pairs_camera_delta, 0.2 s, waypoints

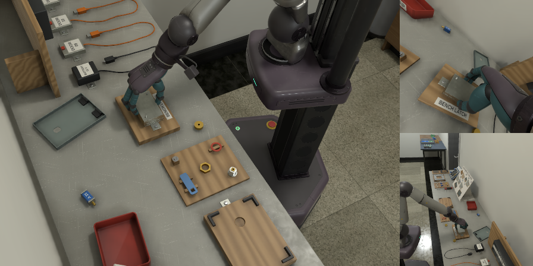R -144 -76 1250, -6 59 80, -88 35 -32, 51, tips 15 15 124, 23 80 125, 6 80 125, -9 40 60, -21 39 54. Base. Camera 1013, 6 -59 -80

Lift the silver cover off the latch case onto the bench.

position x=+0 y=-3 z=-5 grip=-15 thumb thumb_x=+1 thumb_y=+19 thumb_z=-3 index index_x=-1 index_y=-10 index_z=-1 middle middle_x=+0 middle_y=-10 middle_z=-2 ring ring_x=+0 ring_y=+0 ring_z=-1 little little_x=+0 little_y=+1 little_z=-2
